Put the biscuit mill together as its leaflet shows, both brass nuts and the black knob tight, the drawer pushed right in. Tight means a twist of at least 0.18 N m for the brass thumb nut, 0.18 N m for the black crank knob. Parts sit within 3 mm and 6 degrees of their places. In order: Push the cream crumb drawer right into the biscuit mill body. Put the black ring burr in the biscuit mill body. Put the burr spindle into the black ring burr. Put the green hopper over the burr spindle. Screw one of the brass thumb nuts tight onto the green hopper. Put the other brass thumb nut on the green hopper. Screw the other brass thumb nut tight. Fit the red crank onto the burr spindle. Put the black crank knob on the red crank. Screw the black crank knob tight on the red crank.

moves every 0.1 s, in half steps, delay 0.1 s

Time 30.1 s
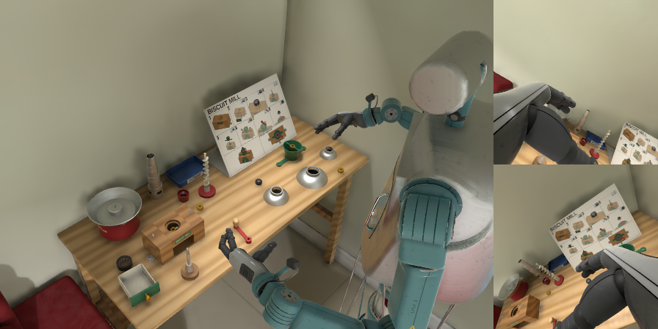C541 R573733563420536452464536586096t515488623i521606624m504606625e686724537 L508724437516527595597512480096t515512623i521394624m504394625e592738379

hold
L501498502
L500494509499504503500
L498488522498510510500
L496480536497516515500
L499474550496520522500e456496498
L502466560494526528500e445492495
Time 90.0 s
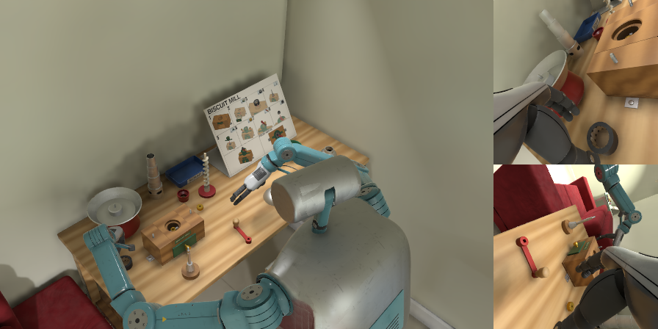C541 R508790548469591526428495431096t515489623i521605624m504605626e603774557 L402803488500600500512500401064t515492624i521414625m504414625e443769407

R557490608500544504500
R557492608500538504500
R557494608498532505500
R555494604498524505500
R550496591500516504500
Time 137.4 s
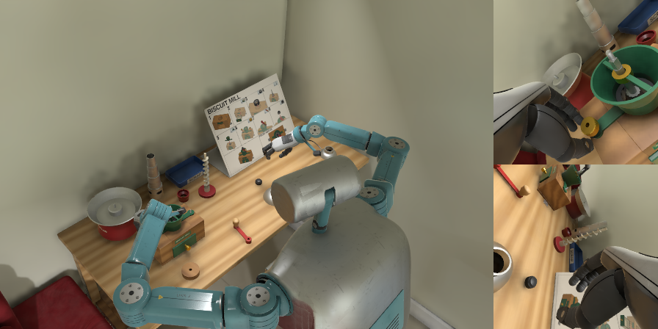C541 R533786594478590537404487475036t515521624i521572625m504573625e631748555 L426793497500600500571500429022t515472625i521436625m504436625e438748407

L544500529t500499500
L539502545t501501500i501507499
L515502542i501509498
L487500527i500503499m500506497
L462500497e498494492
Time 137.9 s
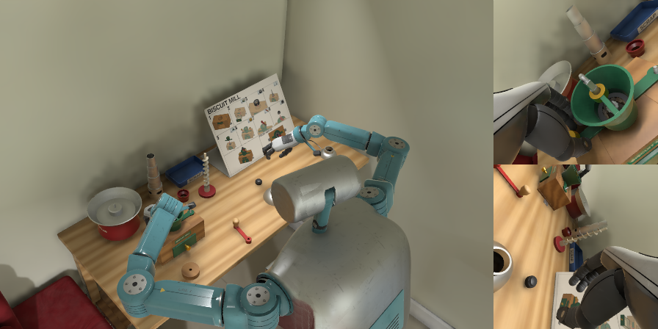C541 R534786595478590537404487475036t515521624i521572625m504573625e631748555 L432792504500600499571500429021t515471624i521436625m504435626e439749413

L458500472i500499500m500500499e495494469
L470500457m500499501e495498455
L484502452t492496499e496500454
L511502474t492492499
L538500503t498497500
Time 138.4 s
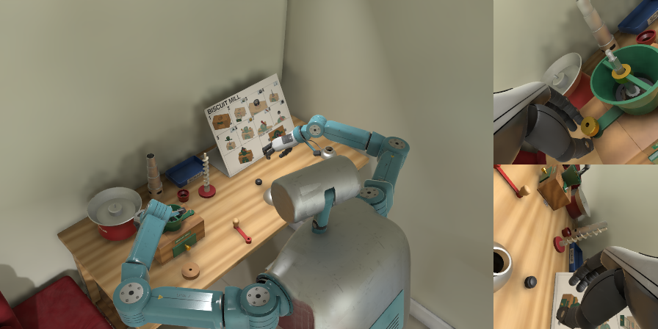C541 R533786594478590537404487475036t515521624i521572625m504573625e631748555 L426793497500600500571500429022t515472624i521436625m504435625e438748407

L544500529t501500500i500501500
L539502545
L514502540i500509499
L486500525i500503500m501507498
L462500497i500501500
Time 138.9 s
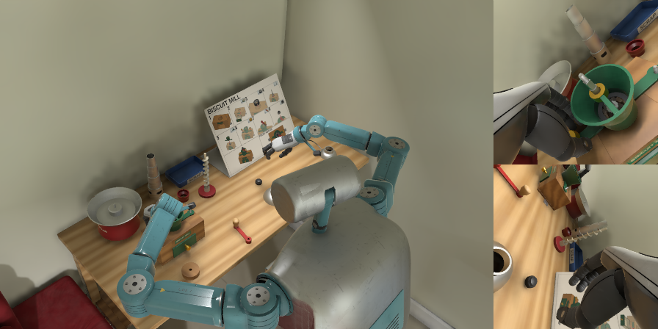C541 R534786595478590537404487475036t515521624i521572625m504573625e631748555 L432792504500600499571500429021t515471624i521436625m504434626e439749413

L458500472i500499500m500501500
L470500457
L485502454t492496499i500499500m500499500e496494454
L512502476t492492499
L539500502t498497500
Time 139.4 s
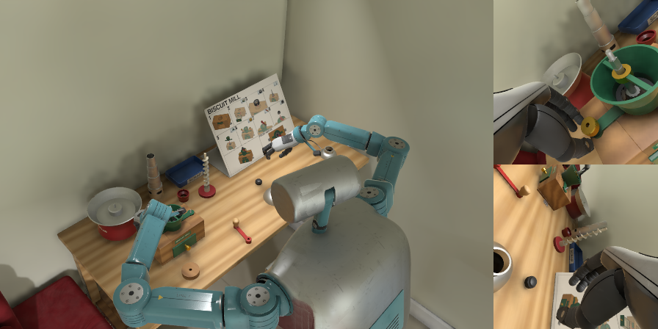C541 R533786594478590537404487475036t515521624i521572625m504573625e631748555 L426793497500600500571500429022t515472624i521436625m504435625e438748407

L544500529t500499500
L539502545i500507499
L515502542t501501500i500509498
L486502525i500503499m501507498
L462500497i501500500m500503499
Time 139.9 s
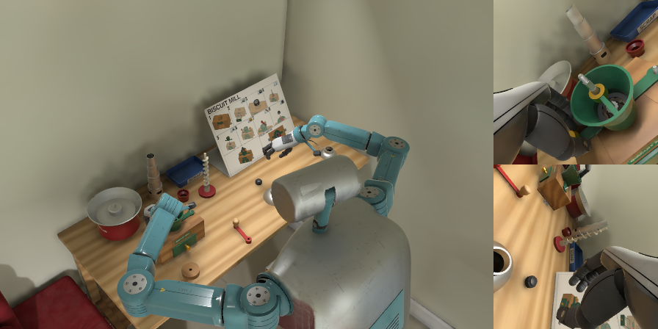C541 R534786595478590537404487475036t515521624i521572625m504573625e631748555 L432792504500600499571500429021t514471624i521436625m504434625e439749413

L456500473i500499501m500501500
L469500458m500499500
L484502452t492496499e495494453
L513502473t492492498
L538500500t498497499
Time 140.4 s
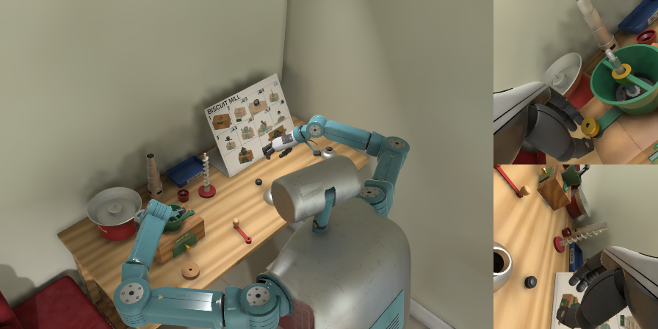C541 R533786594478590537404487475036t515521624i521572625m504573625e631748555 L426793497500600500571500429022t515473625i521436626m504435625e439748407

L538500525t500499500i500501499
L526502536
L505502522i500509498
L489500501t501500500m501504499
L487500493i500501500m500505499
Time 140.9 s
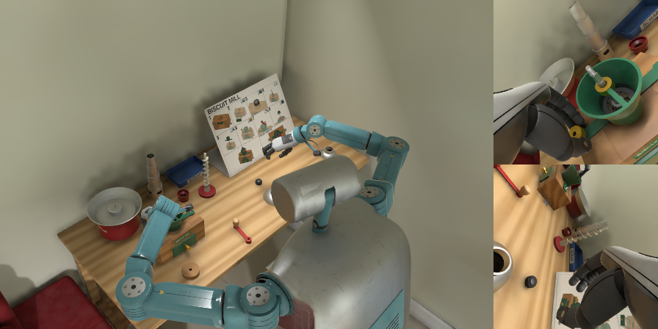C541 R533786595478590537404487475036t515521624i521572625m504573625e631748555 L430793501500600500571500429022t514471624i521436625m504433626e439748411

Li500499500
Lm500501500
Li500499500
hold
L501500506t499499500
L504500516
L494500514
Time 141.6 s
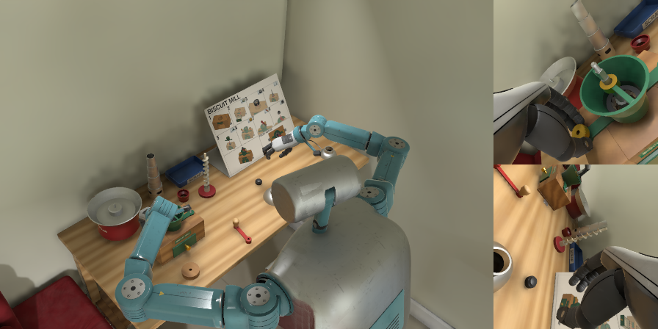C541 R533786595478590537404487475036t515521624i521572625m504573625e631748555 L429793501500600500571500429022t516472625i521435625m504435625e439749410

L474500498
L470500477t500495499
L478500462t497492498
L501500468t496489498
L531500490t499494499e499494489
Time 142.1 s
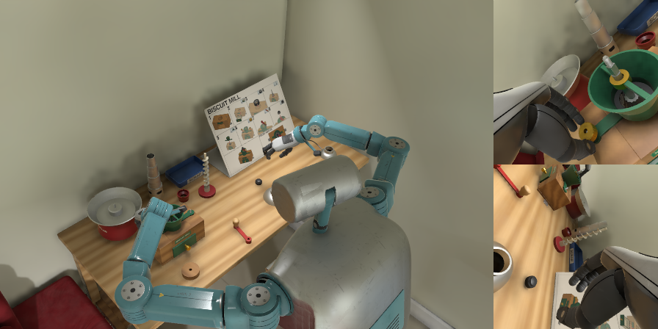C541 R533786595478590537404487475036t515521624i521572625m504573625e631748555 L425793498500600500571500429022t515472624i521435625m504436625e438749406

L544500515t501500500
L543502538
L525502543t501503501i500509499
L503502537i500507499
L474500511t500501500i500502499m500505498
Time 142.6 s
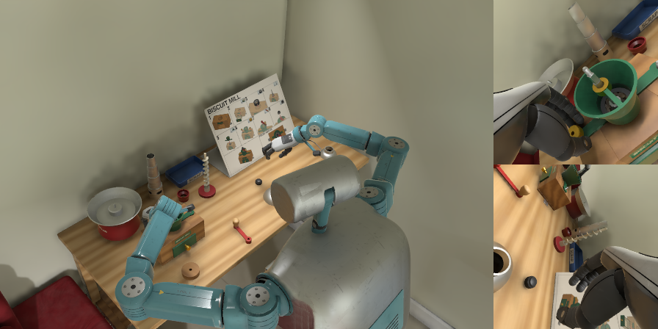C541 R533786595478590537404487475036t515521624i521572625m504573625e631748555 L432793503500600500571500429023t515470624i521434625m504431626e439748412

L458500484i500499500m500501500
L463500463
L476500454t495497499
L497502463t492493499
L527502488t495494499
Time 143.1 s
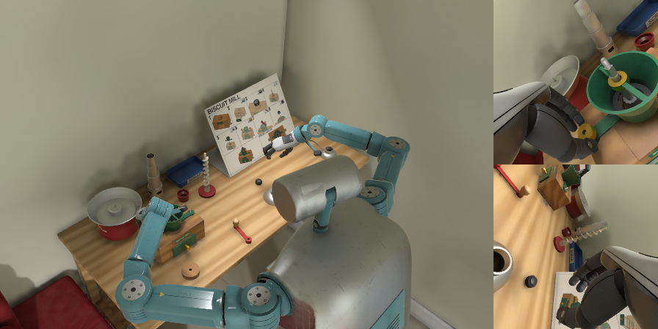C541 R533786594478590537404487475036t515521624i521572625m504573625e631748555 L426793498500600500571500429023t516473624i521435625m504435625e438749406

L544500515t499499500e499494516
L544500540
L526502545i501509499
L503500537t501501500i500507499
L474500511i500502499m501505498
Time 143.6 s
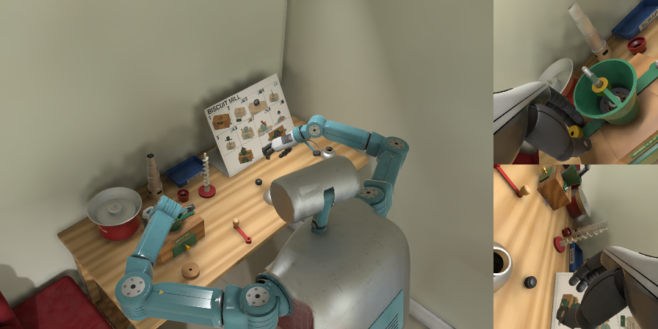C541 R533786595478590537404487475036t515521624i521572625m504573625e631749555 L432793503500600500571500429023t514471624i521434626m504432627e439748412

L456500485i500499500m500501499
L463500463
L477500451
L497502461t492494499
L527502488t495494499
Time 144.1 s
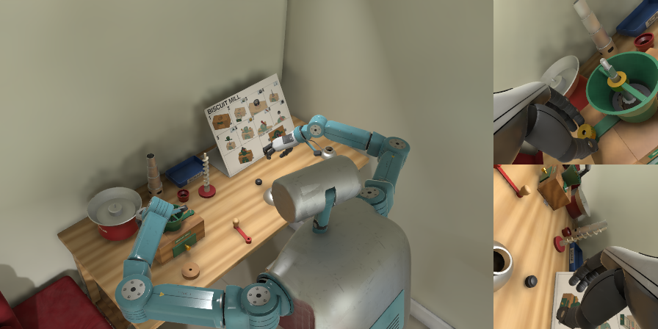C541 R534786595478590537404487475036t515521624i521572625m504573625e631748555 L426793499500600500571500429025t518475625i521435625m504436625e438749408

L542500516t499498500
L544500540i500504499e504496541
L528502544t501501500i500509498e505494545
L503502537i500507499m501505499
L473500512i500501500m501506499
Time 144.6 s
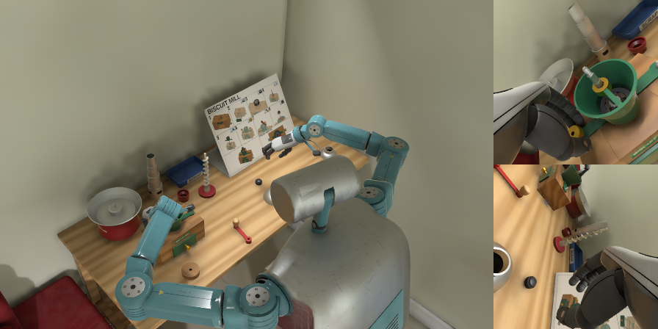C541 R533786595478590537404487475036t515521624i521572625m504573625e631748555 L432793503500600500571500429023t515471624i521435625m504431626e439748412

L456500485m500501500
L463500465
L477502451i500499500
L497502461t492493499
L527502488t495494499
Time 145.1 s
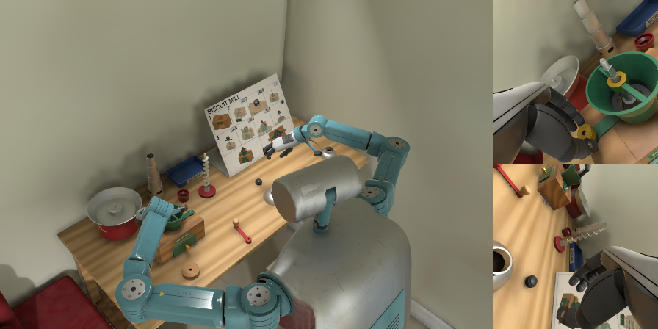C541 R533786594478590537404487475036t515521624i521572625m504573625e631748555 L426793497500600500571500429023t516474625i521436625m504435625e438749406

L542500516t499498500
L544500540
L528502544t501501500i501509498e504496546
L503500537i500507499e503494532
L474500511i500501500m501506498
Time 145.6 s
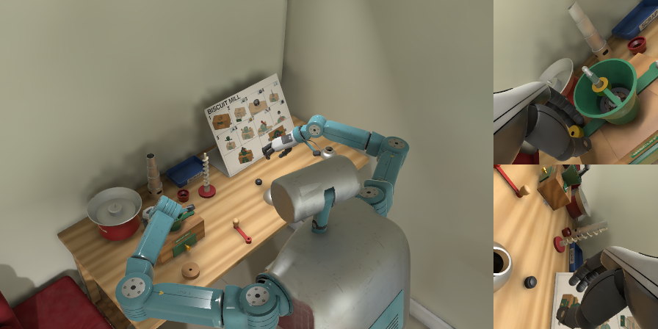C541 R533786595478590537404487475036t515521624i521572625m504573625e631748555 L432793503500600500571500429023t514471624i521434625m504431626e439749412

L456498485m500501499
L463500465m500500501
L475502452m500499501
L496502462t492493499
L527502488t495494499
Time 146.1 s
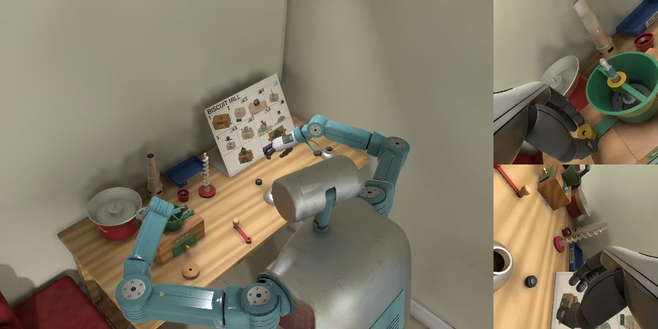C541 R533786594478590537404487475036t515521624i521572625m504573625e631748555 L426793498500600500571500429023t516474625i521436625m504435626e438749406

L544500515t499498500
L546502539t501500500
L528502544i500509498
L502502538t501501500i500506499m501506498e504494534
L473500512i500501500m500506498
